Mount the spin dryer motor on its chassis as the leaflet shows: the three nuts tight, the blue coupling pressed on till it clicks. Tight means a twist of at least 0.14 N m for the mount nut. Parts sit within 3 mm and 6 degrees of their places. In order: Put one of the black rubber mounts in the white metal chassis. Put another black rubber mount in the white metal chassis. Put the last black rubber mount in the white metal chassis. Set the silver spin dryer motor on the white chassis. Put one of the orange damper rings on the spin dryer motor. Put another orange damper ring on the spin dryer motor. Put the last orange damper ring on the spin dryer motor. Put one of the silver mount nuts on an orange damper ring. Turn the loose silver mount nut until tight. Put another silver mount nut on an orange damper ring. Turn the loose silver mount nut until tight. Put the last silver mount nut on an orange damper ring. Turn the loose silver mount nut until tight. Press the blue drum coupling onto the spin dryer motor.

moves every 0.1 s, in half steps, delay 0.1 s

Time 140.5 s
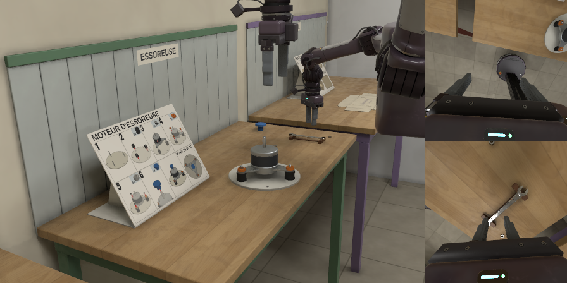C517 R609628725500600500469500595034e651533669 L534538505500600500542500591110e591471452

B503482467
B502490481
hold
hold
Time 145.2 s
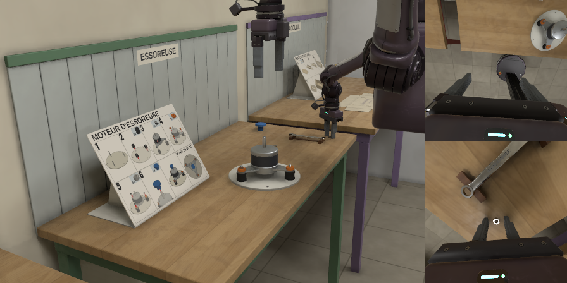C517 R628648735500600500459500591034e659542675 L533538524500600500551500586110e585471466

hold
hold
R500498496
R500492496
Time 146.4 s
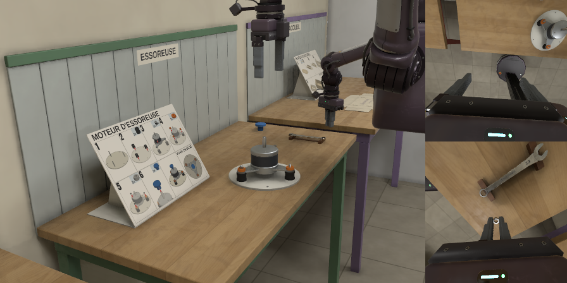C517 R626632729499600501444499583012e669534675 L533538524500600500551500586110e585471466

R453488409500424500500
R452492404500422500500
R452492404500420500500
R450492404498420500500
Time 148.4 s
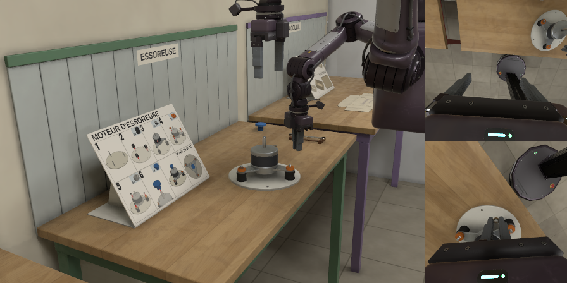C517 R570624627500600500548500412012e623520665 L533538524500600500551500586110e585471466

R472504443500452500500
R484506464500470502500e467496472
R494508483500486502500
R500506496
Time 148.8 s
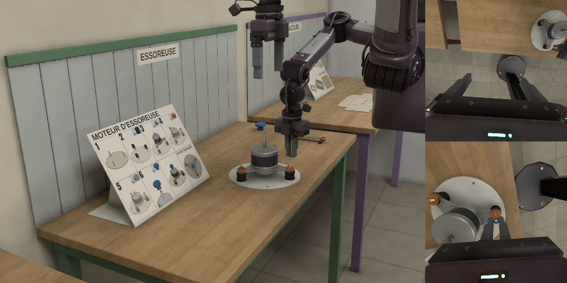C517 R563625613500600501577500437012e611519657 L533538524500600500551500586110e585471466

R504502500498498500500
hold
hold
hold
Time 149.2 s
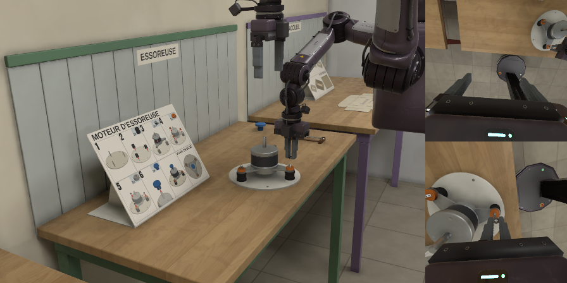C517 R563626613500600500579500439012e610520657 L533538524500600500551500586110e585471466

R502498500
hold
R504500504
hold
hold
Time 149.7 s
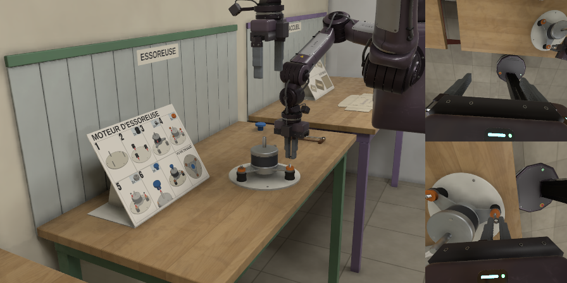C517 R563626613500600500579500439012e610520657 L533538524500600500551500586110e585471466

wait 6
R502502500
R502506500
R500514500
R500518500
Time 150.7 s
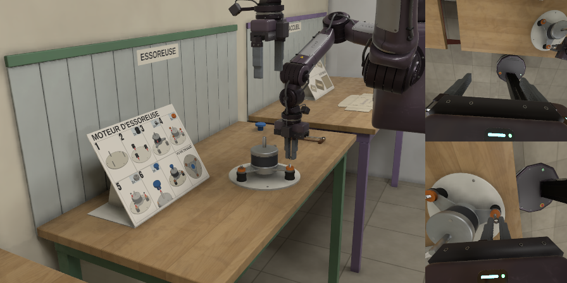C517 R563627613500600500579500439012e610520657 L533538524500600500551500586110e585471466

R500520500
R500520502
R502516500
R504512500
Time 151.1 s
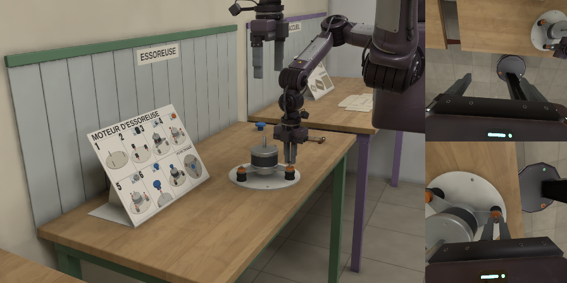C517 R562632614500600500579500439012e609523656 L533538524500600500551500586110e585471466

R504508500
R506504501
R506502501
hold
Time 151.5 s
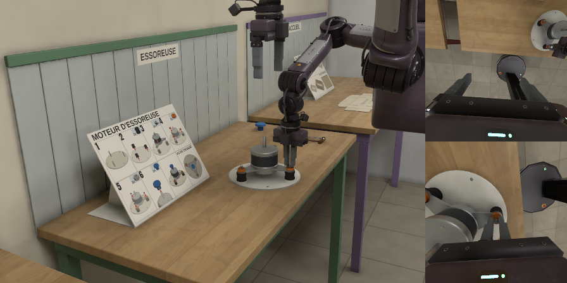C517 R562634614500600500579500439012e608524656 L533538524500600500551500586110e585471466

hold
R506502501500526500500
R506502501500556500500
R506502499500582500500
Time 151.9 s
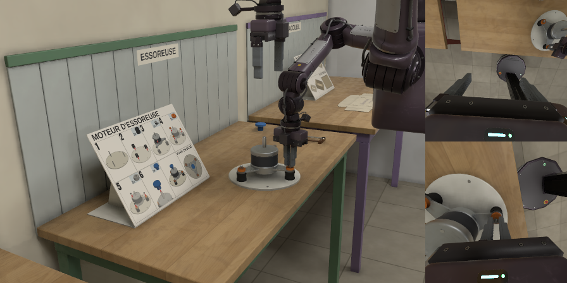C517 R562634614500600500570500428012e609525656 L533538524500600500551500586110e585471466

R506502499500600500500
R506502499500608500500e505528507
R506502499500610500500
R506502499500610500500
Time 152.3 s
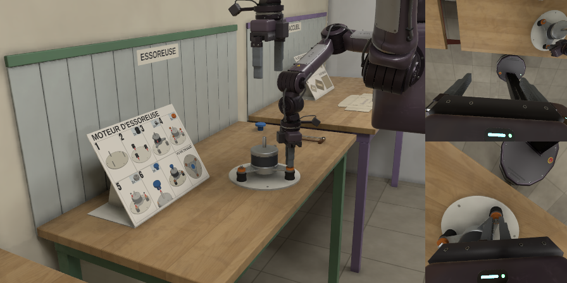C517 R562634614500600501502501400012e610530658 L533538524500600500551500586110e585471466

R506502499498610500500
R506502499498610500500e502522502
R506502497500610500500
R506502497500610500500
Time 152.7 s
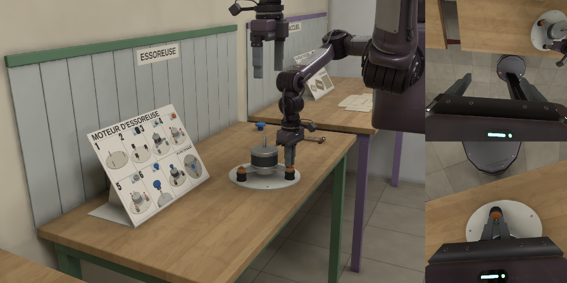C517 R562634614500600501427500431012e612535660 L533538524500600500551500586110e585471466

R506502497498610500500e500506500
R506502497498610500500
R504502496498610500500e500504500
R504502496498608500500e500500500
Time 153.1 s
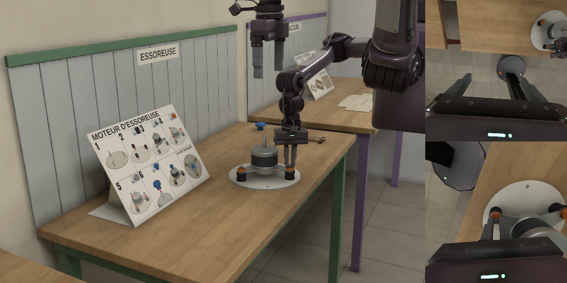C517 R562634614500600501400500508012e612538660 L533538524500600500551500586110e585471466

R504502496498610500500e498506498
R504502496498610500500e500500500
R504502496498610502500
R504502496500610500500e496498498
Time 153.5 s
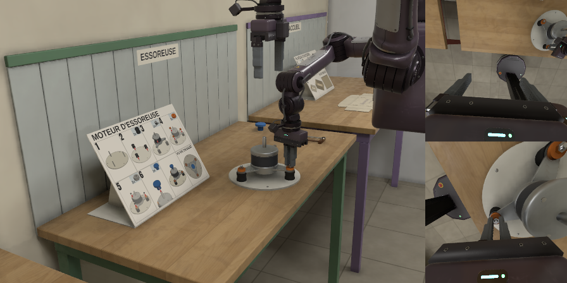C517 R563634614500600501439499579012e612538660 L533538524500600500551500586110e585471466

R502502498498606500500
R502502498498588500500e504510502
R502502498500568500515
R502502498500538500509
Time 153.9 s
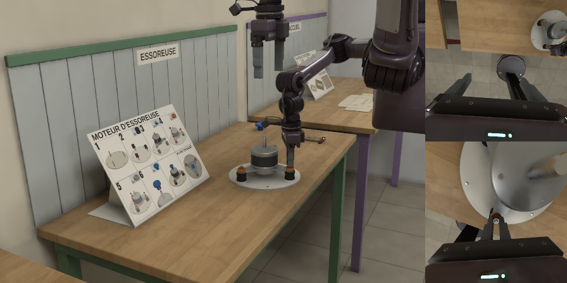C517 R563634614500600501506499600012e613539660 L533538524500600500551500586110e585471466

hold
hold
hold
hold
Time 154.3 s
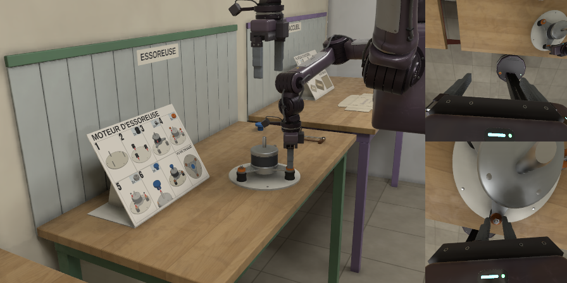C517 R563634614500600501517499599021e613540660 L533538524500600500551500586110e585471466

R504498500500494502500
R504498500500466500500
R502498500500432500500e492484495
R500498500500408500500
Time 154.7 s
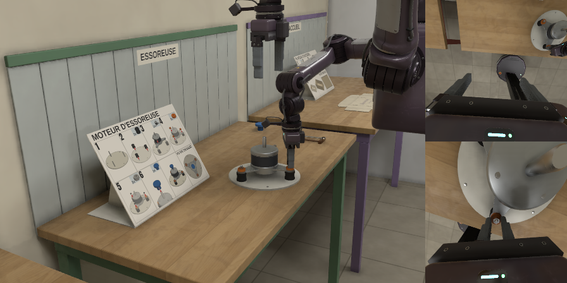C517 R563634613500600500498500600021e613539660 L533538524500600500551500586110e585471466

R502498500500396500500
R504500500500392500500e493476493
R502498500500392500500
R502498500500392500500e491472493
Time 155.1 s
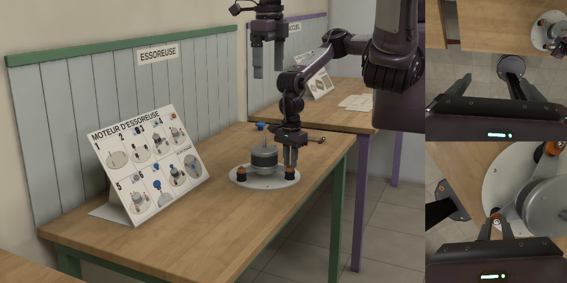C517 R563634614500600500427500569021e611534659 L533538524500600500551500586110e585471466

R502498500500392500500 Le496496504
R502498500500392500500
R504500500500390500500e489472487
R502498500500390500500
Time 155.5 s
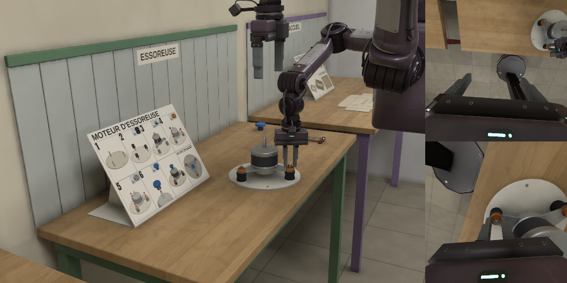C517 R563634613500600500400500493021e610529658 L533538524500600500551500586110e585471466

R502498500500392500500
R502498500500392500500e490472485
R502498500500392500500
R504498500500392500500
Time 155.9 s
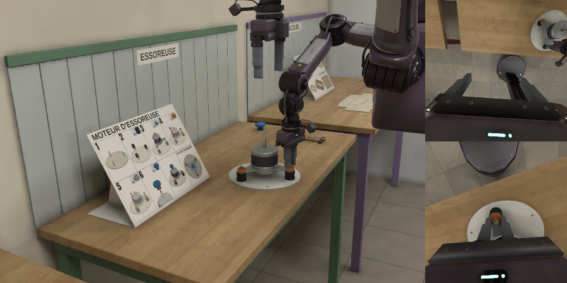C517 R563634614500600500439501421021e607522655 L533538524500600500551500586110e585471466

R504500500500392500500
R502498500500392500500e495490491
R502498500500392500500e500504502
R504498500500392500500
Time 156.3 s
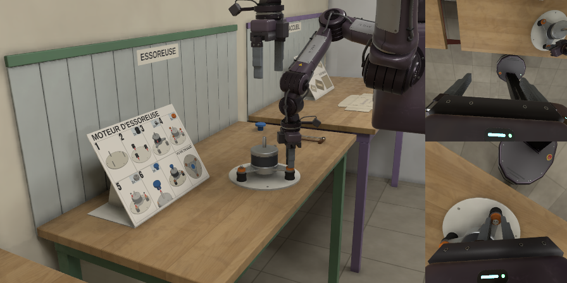C517 R563634613500600501517501401021e606517652 L533538524500600500551500586110e585471466

R502500500500390500500e500500500
R502500500500390500500e500502500
R502498500500392500500e500500500
R502496500500392500500e500506502
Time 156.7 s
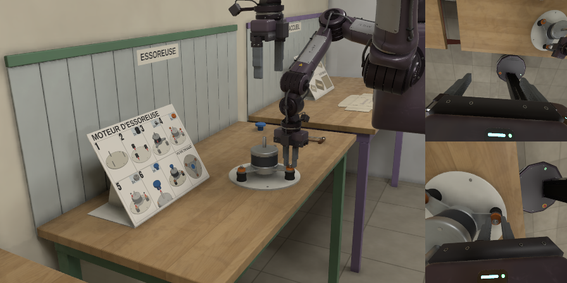C517 R563634614500600501585501447021e606517652 L533538524500600500551500586110e585471466

R504500500500394498500
R502500500500402500500e495490491
R502498500500416500500
R504498500500450500500
